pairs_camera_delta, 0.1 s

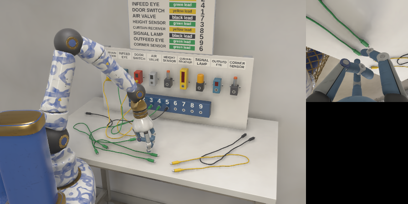R -24 192 1329, 17 91 37, 96 -6 -28, 29, tips 0 29 102, 17 9 146, -16 10 146. Base. Camera 781, -2 -91 -41

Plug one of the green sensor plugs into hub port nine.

position x=+15 y=+9 z=-14 rotation rx=+0.7 ry=+3.0 rz=+4.2 grip=-1 thumb thumb_x=+0 thumb_y=-1 thumb_z=+0 index index_x=+0 index_y=+0 index_z=+0 middle middle_x=+0 middle_y=+0 middle_z=+0 | base forward=+0 left=+0 turn_left=+0.0
